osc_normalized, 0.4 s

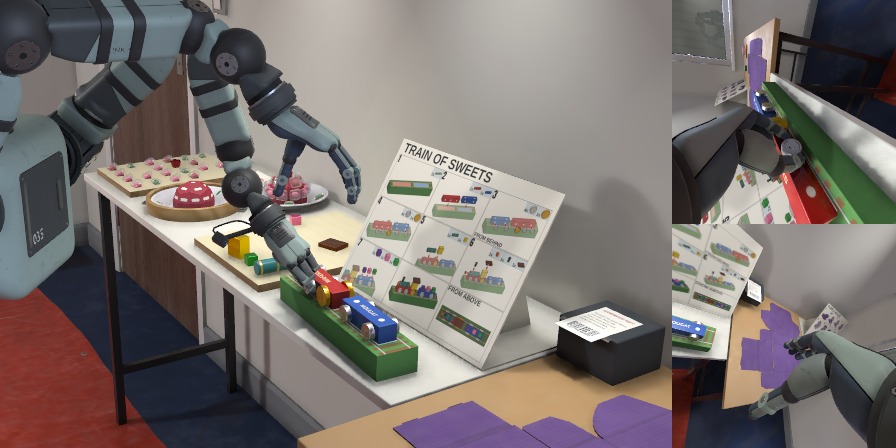R 550 -89 328, 0 0 -100, 100 0 0, 81, tips 13 -10 103, 18 89 104, 3 90 105, -11 90 102. L 488 213 65, 42 28 -86, -56 83 0, 14, tips 13 -20 105, 13 -58 106, 5 -37 57, -8 -35 51. Base. Camera 729 -1238 685, -12 94 -33, 99 13 1

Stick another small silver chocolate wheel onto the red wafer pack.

[0.000, 0.000, 0.000, 0.000, 0.000, 0.000, -1.00, 0.000, 0.000, 0.000, 0.000, 0.000, 0.000, 0.000, 0.000, 0.000, 0.000, 0.000, 0.000, 0.004, 0.003, 0.001, 0.000, 0.000, 0.000, 0.57, 0.000, 0.021, 0.001, 0.000, -0.022, 0.001, 0.001, 0.001, -0.006, 0.000, 0.000, 0.000, 0.000, 0.000, 0.000]
